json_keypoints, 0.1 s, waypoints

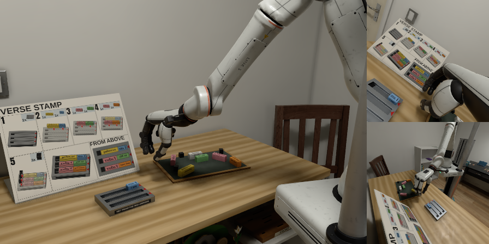R 519 443 116, 22 19 -96, 85 44 28, 22, tips 21 45 176, 34 88 177, 9 88 178, -14 57 94, -30 55 85. Camera -533 620 548, 92 -24 -29, -25 -97 2
{"arm": {"points": [492.9, 420.0, 230.9, 500.9, 433.6, 110.1, 537.0, 452.2, 122.0], "thumb": [21.4, 44.6, 176.3], "index": [33.7, 88.3, 177.4], "middle": [8.9, 88.2, 177.7], "ring": [-13.9, 56.7, 94.1], "little": [-29.9, 55.4, 84.6]}}

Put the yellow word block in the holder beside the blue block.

{"arm": {"points": [511.9, 370.3, 228.6, 518.3, 383.6, 107.7, 554.7, 401.5, 118.8], "thumb": [21.4, 45.1, 176.3], "middle": [8.9, 87.7, 177.7], "ring": [-14.0, 57.8, 92.9], "little": [-29.5, 55.5, 84.6]}}
